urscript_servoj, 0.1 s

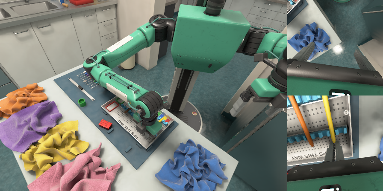R joints 69 40 -68 103 76 -101 89, 584 -195 30, 0 0 -100, 51 86 0, 4. L joints 109 35 -87 102 -72 100 -96, 540 128 251, 0 0 -100, -25 97 1, 110. Torso joints 560. Base. Camera 883 -165 598, -67 -12 -73, -22 97 5
servoj([1.2117, 0.7014, -1.1943, 1.7891, 1.3247, -1.7566, 1.5520]) # right
rq_move(245) # right
servoj([1.9042, 0.6064, -1.5217, 1.7863, -1.2492, 1.7453, -1.6750]) # left
rq_move(0) # left
set_torso([0.560])
set_base([0.000, 0.000, 0.0000])

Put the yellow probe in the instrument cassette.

servoj([1.2110, 0.6996, -1.1958, 1.7875, 1.3243, -1.7553, 1.5438]) # right
rq_move(233) # right
